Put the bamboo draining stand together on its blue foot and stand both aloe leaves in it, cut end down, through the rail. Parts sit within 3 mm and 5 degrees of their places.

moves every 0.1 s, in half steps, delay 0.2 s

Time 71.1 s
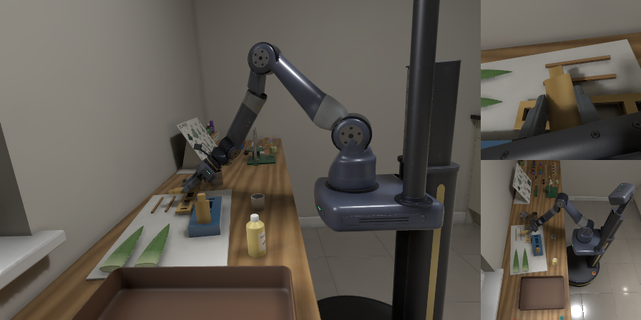C513 R444588503421559482478501598039e526479498

R577526542500474500500
R558530536499478498500
R541532525499482498500
R524532515500486500500
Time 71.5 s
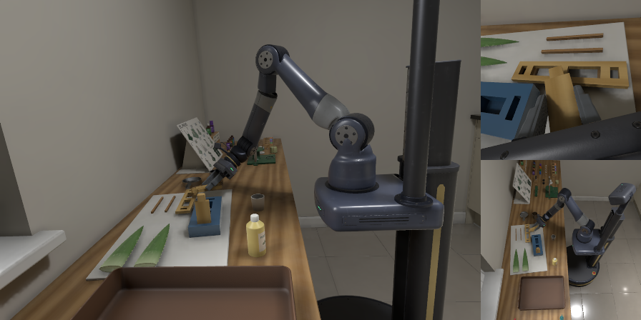C513 R463592512426559468460500592039e533480511

R511528509501490502500
R504522502
R503516501
R502508499
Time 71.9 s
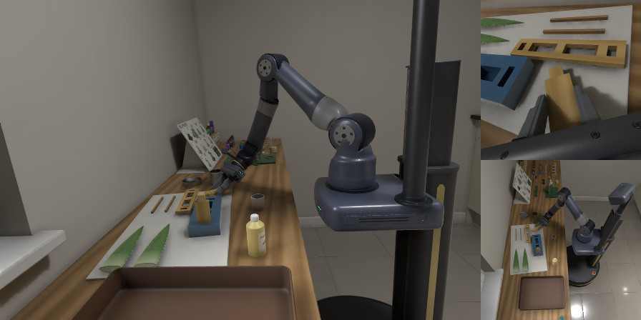C513 R469599516430558459450501587039e533486519

R500504500500500500525
R500502500
hold
hold
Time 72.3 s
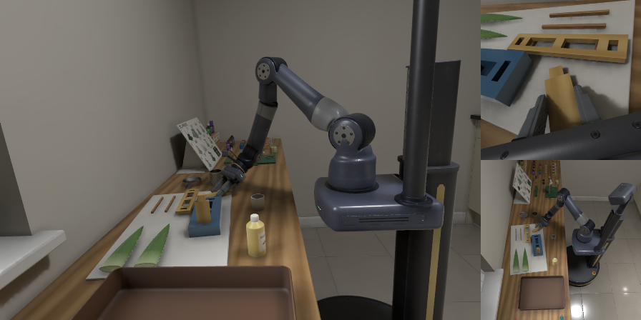C513 R469601517430558459450501587043e532488520

hold
hold
R502496499502500499500
R500490500504500495500
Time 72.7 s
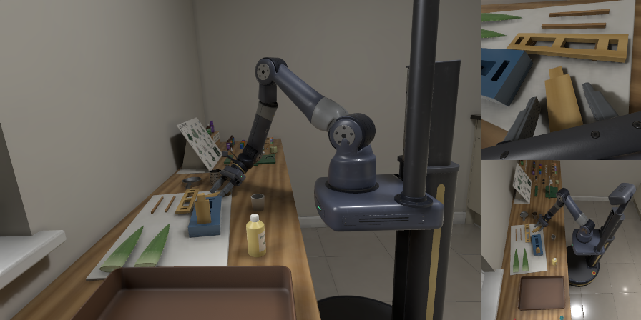C513 R469602517430558459450501587064e532488520

R499482498505500489500
R497476495509500484500
R496474493512500478500
R495476496515500473500
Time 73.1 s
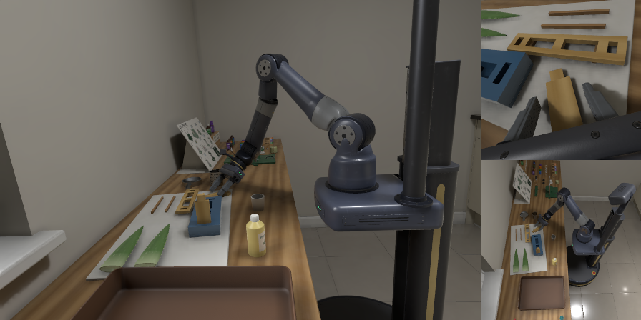C513 R469599517433563461450501587064e533485518

R495480496518500469500
R498484497519500468500
R499488498519500468500
R500492500519500468500
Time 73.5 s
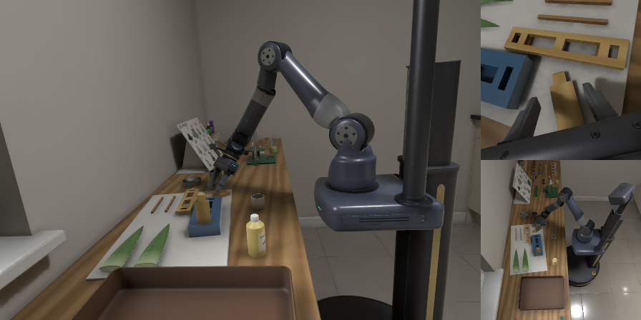C513 R467595516448580469450501587064e534477509

R502496499519500468500
R503496501521500467500
R504496502520500465500
R505496504518500466500
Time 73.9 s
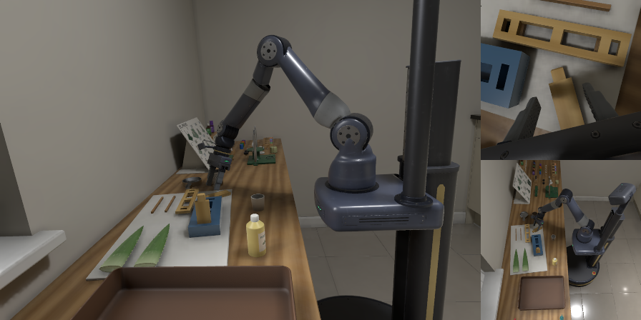C513 R467593515469593481450501586064e533474501

R507496503519502468500
R507496503521502467500
R508496504519500468500
R508496504519500468500
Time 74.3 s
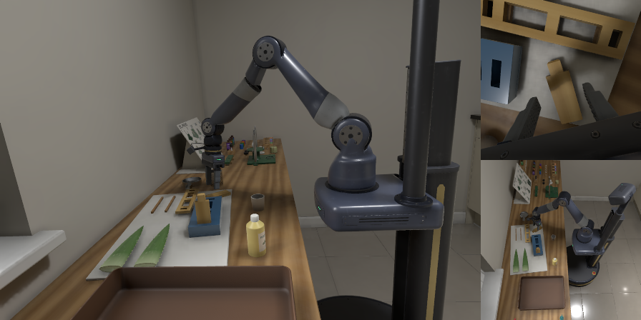C513 R468592516493600495450501587064e529475495

R508494504519500468500
R507492503518500469500
R507492503517500472500
R507494503513500477500
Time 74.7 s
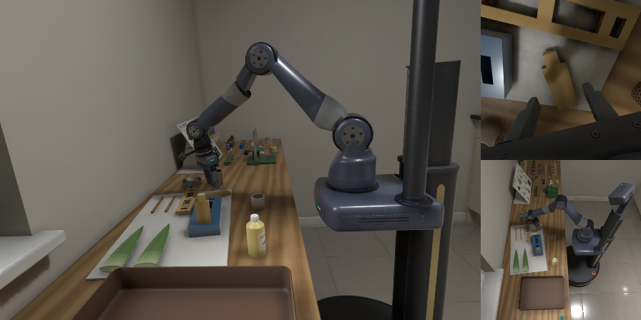C513 R469591517517598509450500587064e522480491

R504494502510500483500
R504496502506500491500
hold
hold
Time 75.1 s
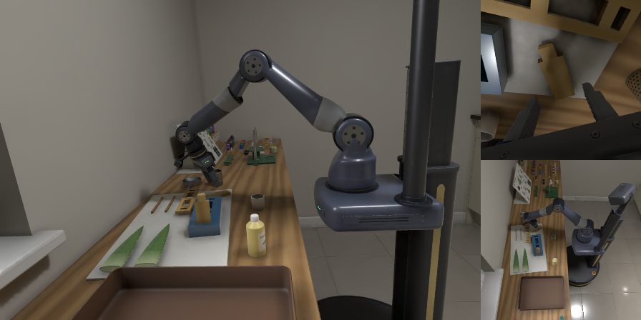C513 R470590517532593518450500587064e517485489

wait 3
R502500499
hold
R502500499
hold
hold
R503514501
R503532501499500498500
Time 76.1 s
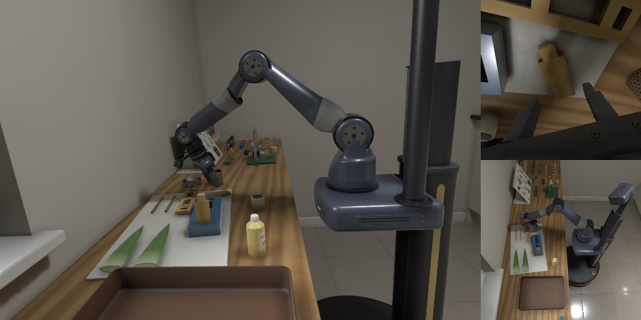C513 R470591517533593519450500587064e516486489

R502544499
R500544500
R503538501
R503528501
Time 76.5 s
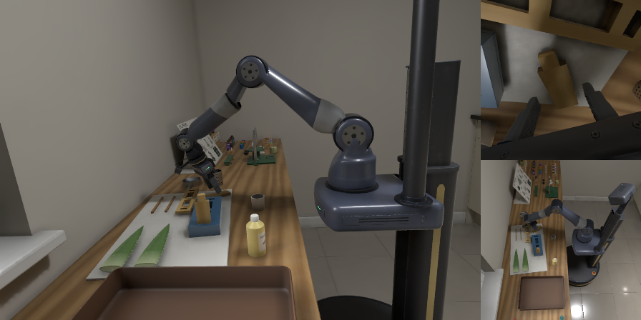C513 R470598517534592518450501587064e514489489

R503514501
hold
hold
R502498499500500500464
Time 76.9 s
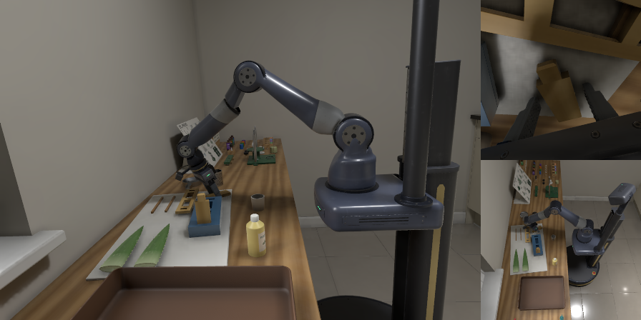C513 R470603517533592518450501587064e511493490

hold
hold
hold
hold
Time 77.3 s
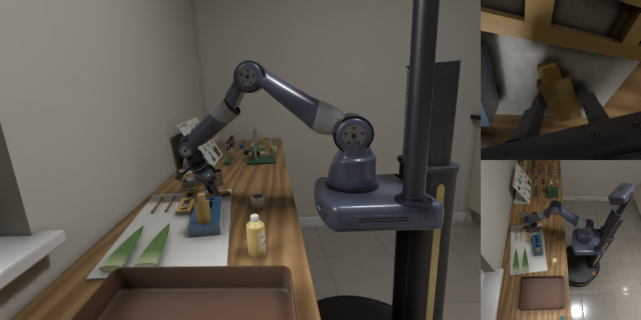C513 R470603517534592518450501587046e511493490

hold
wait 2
R502486499498498501500
R502474499495496503500
R504466495490494507500
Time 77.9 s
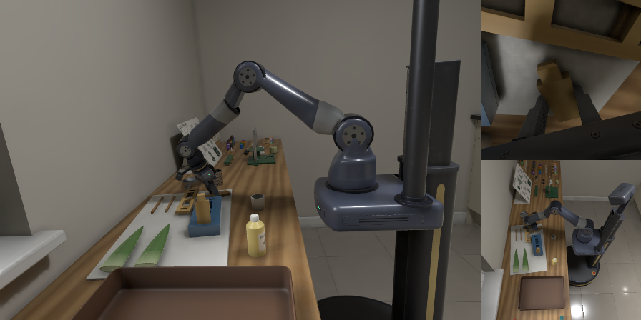C513 R470603517534592518450501587039e511493490

R503466491485492510500
R504470485479488512500
R506472484475486512500
R508474483472484516500
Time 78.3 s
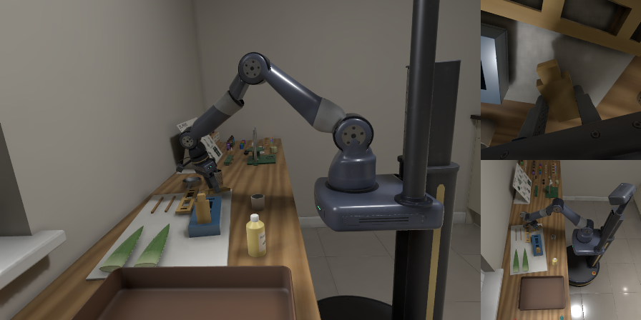C513 R470596515527596512445506584039e516487490

R509474482471484517500
R508474480470484516500
R507476481470484516500
R508476483471482517500
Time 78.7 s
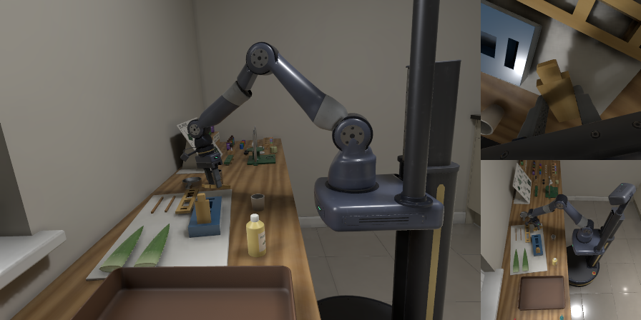C513 R471591511516599494435515574039e523480492

R508476483471482517500
R508476483470484516500
R508476483471484515500
R508476483471482515500
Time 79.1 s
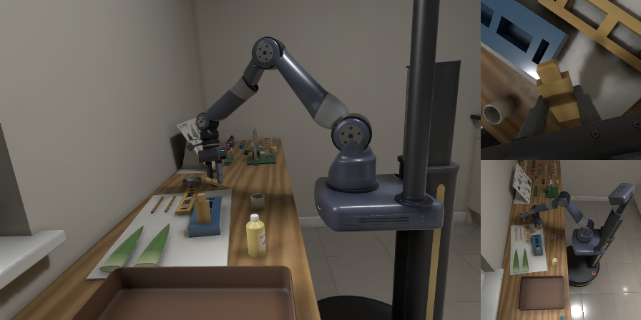C513 R473586507505596473423521561039e528476496

R506478484471482517500
R506478487471484517500
R507478486470484516500
R507478486470484516500
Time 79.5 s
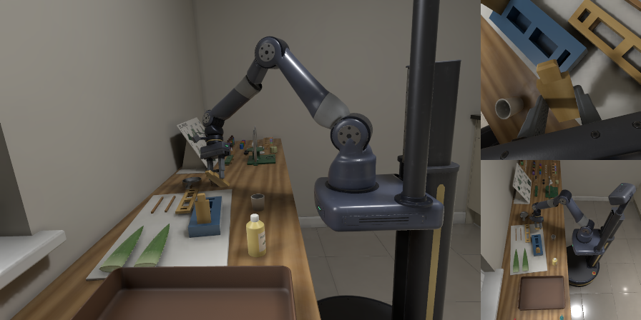C513 R474581504499589453414523545039e531475500

R507478486470482516500
R508480487472484516500
R507482488474486515500
R506484491479488512500
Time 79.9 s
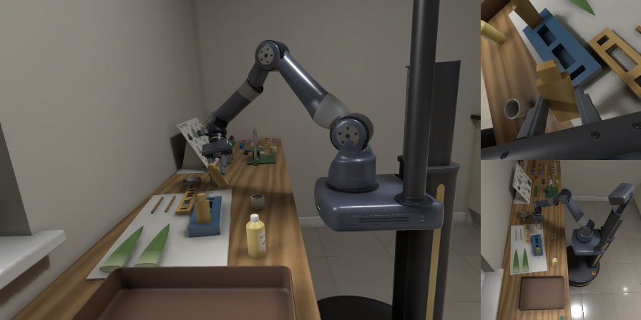C513 R475576501496576435407520529039e531477504

R504488492484490508500
hold
hold
R503498501500500500500
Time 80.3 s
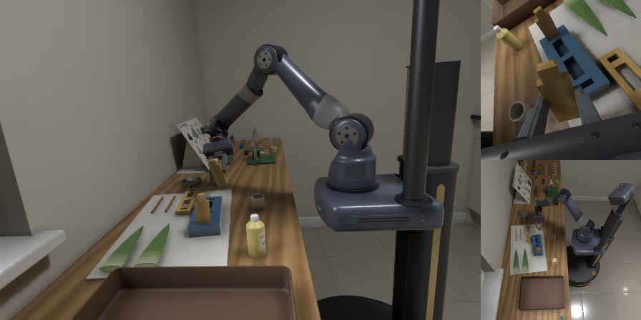C513 R476574499496565424403516519039e531479508

hold
R499500498498500501500
R492500491493496504500
R483498482487492506500
R474498476481488511500
R471500471476486514500
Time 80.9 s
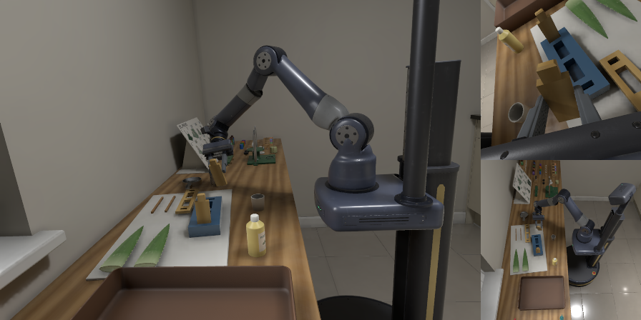C513 R475574498496564423403515517039e530481508

R474502472474486515500
R479506476476486514500
R484508484479488512500
R491512489484490508500
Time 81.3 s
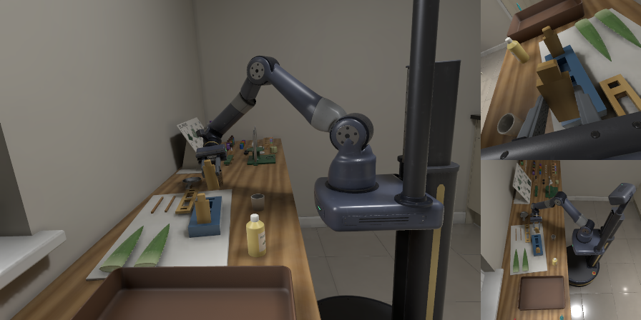C513 R469574493499550413401508506039e523489510

R497516492490494507500
R501522494493498504500
R503526498
R503530501
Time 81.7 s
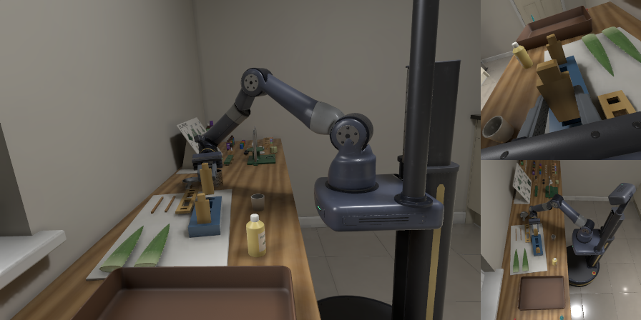C513 R466577490503539408400502498039e518497512

R501530502
R502532499
R502524499
R502518499
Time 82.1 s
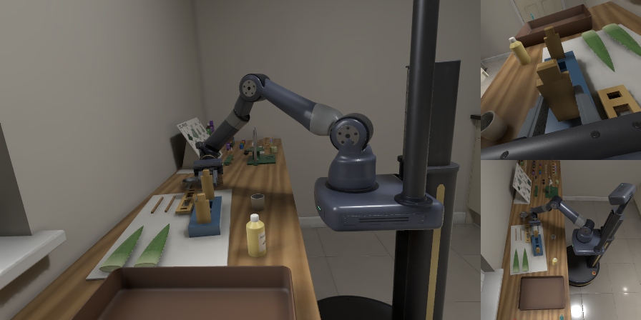C513 R466583490503538407400501497039e516502513

R502508499
hold
hold
R502502499500498500513
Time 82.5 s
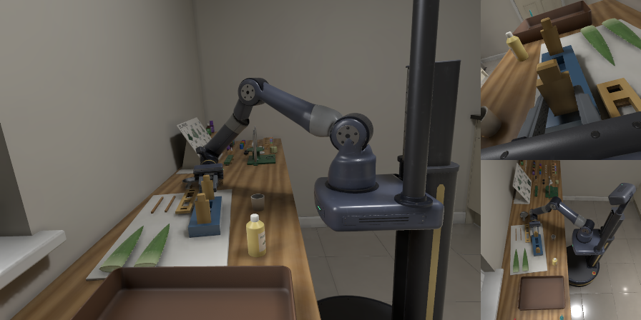C513 R466587490503538407400501497039e515505514

hold
hold
hold
R503494508
R500488522
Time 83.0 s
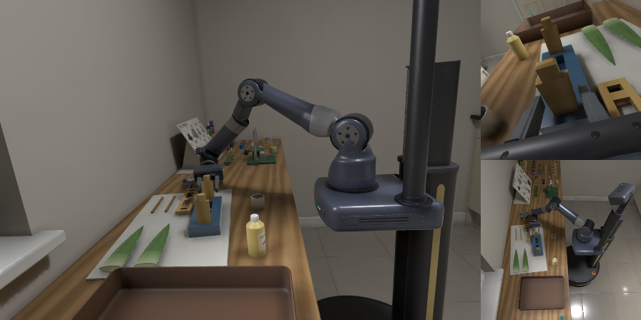C513 R466588490503537407400501497052e514505514

R491482540503502501500
R480480552506502501500
R464482561508500502524
R447490562512502499500
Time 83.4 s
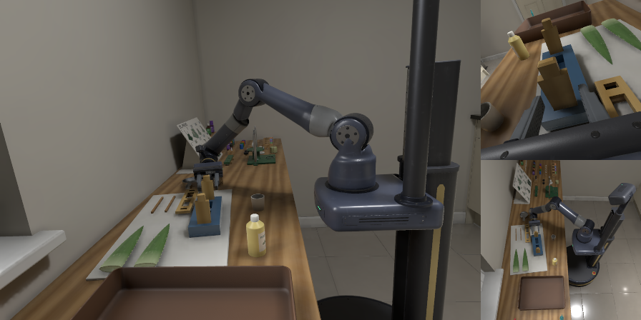C513 R465586495503538408400501497052e515506515

R437500561516502499500
R434508556520502501500
R442516546518502502500
R454520536517504501500
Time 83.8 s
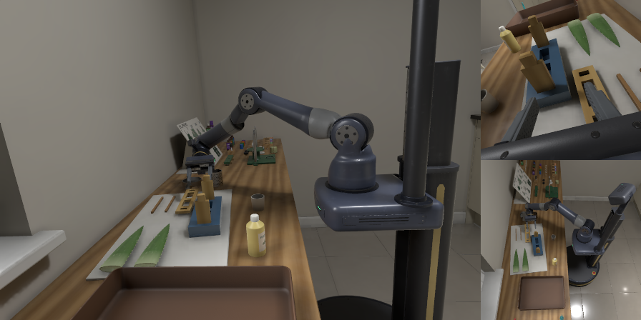C513 R454584508502546411400501498073e514515519

R471516522513502501500
R488506508
R498502501
hold
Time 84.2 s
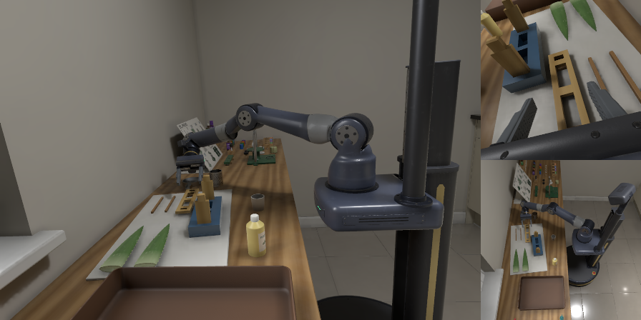C513 R444587516501557418400501499076e511528520

hold
R503510491
R504522481500502500500
R503532476
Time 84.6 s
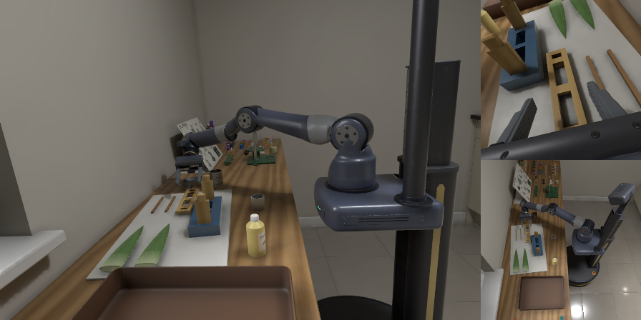C513 R444588517501557418400500499076e511529520

R503536479
R502538484
R500536493
R502528499
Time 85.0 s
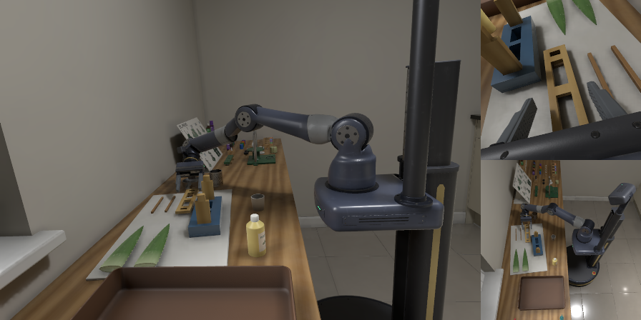C513 R444595512500557418400501500076e510528519

R503520501
R503510501
hold
hold
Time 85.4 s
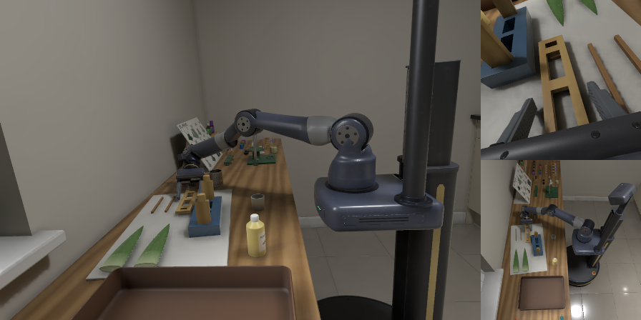C513 R444601512500557418400500500076e509533519

R502498499500500500464
hold
hold
hold
